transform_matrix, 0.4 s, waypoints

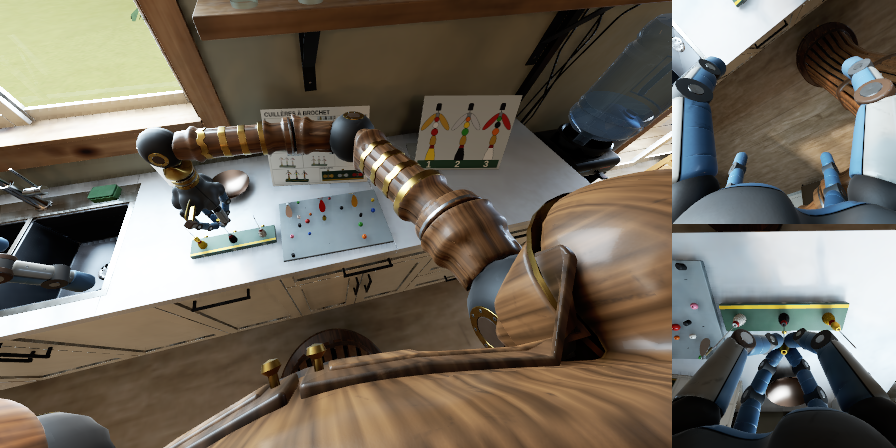R 595 216 149, 0 0 -100, 76 64 0, 10, tips 0 -15 178, 15 0 178, 0 15 178, -14 0 178. L 265 360 484, 0 0 -100, 15 -99 0, 195, tips 0 110 179, 110 0 179, 0 -110 179, -110 0 179. Base. Camera 102 -17 750, 52 -17 -84, -30 -95 0
right matrix: -0.644 0.765 0.001 0.595 0.765 0.644 -0.001 0.216 -0.001 0.000 -1.000 0.149; gripper: 0.010; thumb: 0.000 -0.015 0.178; index: 0.015 0.000 0.178; middle: 0.000 0.015 0.178; ring: -0.014 0.000 0.178
left matrix: 0.989 0.146 -0.001 0.265 0.146 -0.989 -0.001 0.360 -0.001 0.001 -1.000 0.484; gripper: 0.195; thumb: 0.000 0.110 0.179; index: 0.110 0.000 0.179; middle: 0.000 -0.110 0.179; ring: -0.110 0.000 0.179
base: 0.000 0.000 0.000

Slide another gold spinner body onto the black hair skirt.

right matrix: -0.645 0.765 0.002 0.595 0.765 0.645 0.000 0.216 -0.001 0.001 -1.000 0.087; gripper: 0.000; thumb: 0.000 -0.003 0.171; index: -0.004 0.000 0.166; middle: 0.000 -0.003 0.167; ring: 0.005 0.000 0.166
left matrix: 0.989 0.146 -0.001 0.265 0.146 -0.989 -0.001 0.361 -0.001 0.001 -1.000 0.484
